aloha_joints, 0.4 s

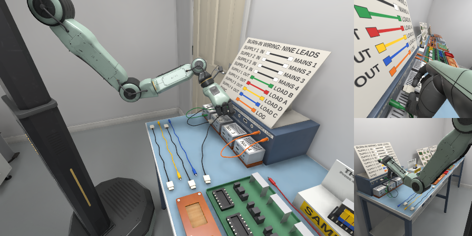R joints 44 28 83 -33 -85 82, 491 -543 113, 29 -19 -94, -56 -83 0, 7, tips 23 38 129, 26 74 131, 8 54 76, -13 51 68. Torso joints 711. Base. Camera -209 -826 547, 64 55 -53, 63 -77 -4
[0.769, 0.484, 1.456, -0.576, -1.487, 1.425, 0.06, 0.023, 0.038, 0.129, 0.026, 0.074, 0.131, 0.008, 0.054, 0.076, -0.013, 0.051, 0.068, 0.711, 0.000, 0.000, 0.000]

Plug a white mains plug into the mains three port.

[0.852, 0.487, 1.440, -0.533, -1.427, 1.364, 0.00, 0.026, 0.060, 0.117, 0.028, 0.052, 0.117, 0.008, 0.054, 0.076, -0.013, 0.051, 0.068, 0.711, 0.000, 0.000, 0.000]
